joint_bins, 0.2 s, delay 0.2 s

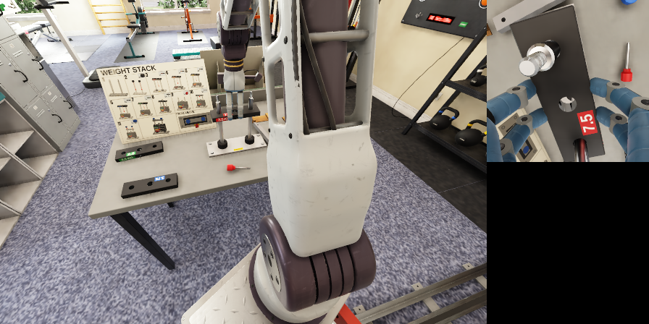R joints 26 23 104 0 54 -168, 773 -234 971, 0 0 -100, -78 63 0, 53, tips 18 -39 146, 18 30 146, -18 39 146, -18 -30 146. Torso joints 356. Base. Head -41 46. Camera 292 138 1328, 53 -45 -72, -65 -76 0

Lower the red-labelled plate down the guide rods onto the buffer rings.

128 138 134 128 111 128 78 128 128 128 128 128 128 128 128 128 128 128 128 128 128 128 128 128 128
